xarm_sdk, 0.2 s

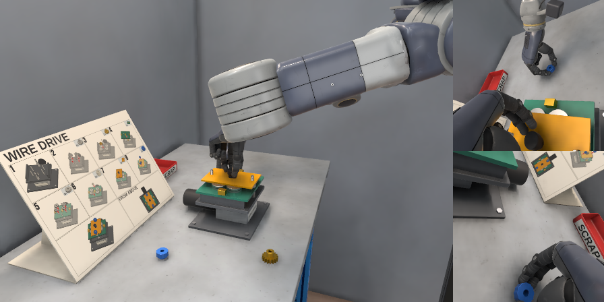R 569 -230 19, -9 -9 -99, 69 71 -13, 19, tips 14 28 124, 24 61 125, 7 63 126, -10 43 56, -22 42 51. L 487 -3 140, 0 0 -100, -65 76 0, 29, tips 15 -25 125, 24 -69 125, 6 -69 125, -10 -40 66, -22 -39 59. Base. Camera 194 794 486, 34 -88 -33, -93 -36 0
right.set_servo_cartesian([568.5, -229.6, 18.9, -172.6, -0.3, 135.5])
right.set_gripper_position(172)
right.move_thumb(14.0, 27.5, 123.9)
right.move_index(23.7, 61.1, 125.5)
right.move_middle(6.8, 62.9, 125.7)
right.move_ring(-10.3, 43.2, 55.8)
right.move_little(-22.1, 42.4, 50.8)
left.set_servo_cartesian([487.5, -2.7, 139.6, -179.9, 0.0, -139.8])
left.set_gripper_position(255)
left.move_thumb(15.0, -25.0, 124.5)
left.move_index(23.6, -68.9, 125.0)
left.move_middle(6.4, -68.8, 125.1)
left.move_ring(-9.7, -40.1, 65.6)
left.move_little(-21.6, -39.5, 59.4)
base.move(0.0, 0.0, 0.0)

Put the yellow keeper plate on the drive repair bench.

right.set_servo_cartesian([568.2, -229.3, 18.7, -172.7, -0.2, 135.5])
right.set_gripper_position(38)
right.move_thumb(16.7, 49.2, 117.4)
right.move_index(21.7, 49.7, 121.5)
right.move_middle(5.9, 50.8, 120.4)
right.move_ring(-10.6, 42.6, 55.6)
right.move_little(-21.6, 41.9, 51.1)
left.set_servo_cartesian([487.7, -2.9, 139.5, -180.0, -0.1, -139.7])
left.move_thumb(15.1, -24.7, 124.6)
left.move_index(23.6, -69.5, 125.0)
left.move_middle(6.4, -68.6, 125.1)
left.move_ring(-9.7, -40.2, 64.8)
left.move_little(-21.3, -39.4, 58.7)
base.move(0.1, -0.1, 0.0)
